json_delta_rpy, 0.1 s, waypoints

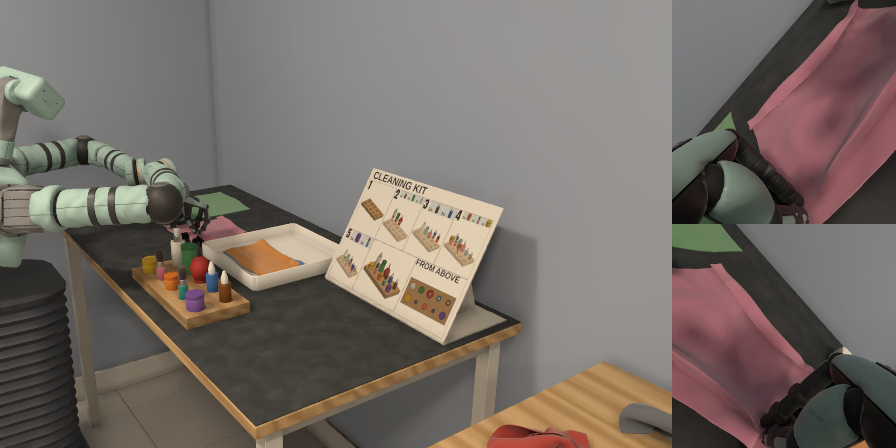R 576 -130 851, 0 0 -100, 100 -1 0, 0, tips 11 32 104, 19 38 104, 3 41 105. L 579 51 814, 0 0 -100, -100 1 0, 0, tips 11 -28 105, 15 -38 104, 4 -39 104. Base. Camera -134 -1801 1461, 55 77 -32, 82 -58 0

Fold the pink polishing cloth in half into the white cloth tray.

{"right": {"position": {"x": 0.5, "y": 0.5, "z": -0.4}, "thumb": {"thumb_x": 3.1, "thumb_y": 12.7, "thumb_z": -4.0}, "index": {"index_x": -2.5, "index_y": -8.1, "index_z": -3.3}, "middle": {"middle_x": 0.5, "middle_y": -4.1, "middle_z": -2.1}}, "left": {"position": {"x": 0.6, "y": 0.2, "z": 5.4}, "rotation": {"roll": 0.2, "pitch": -0.2, "yaw": -0.1}, "thumb": {"thumb_x": 3.5, "thumb_y": -15.3, "thumb_z": -5.0}, "index": {"index_x": 2.0, "index_y": 8.7, "index_z": -3.7}, "middle": {"middle_x": 0.2, "middle_y": 2.2, "middle_z": -1.1}}, "base": {"forward": 0.5, "left": 0.3, "turn_left": 0.0}}
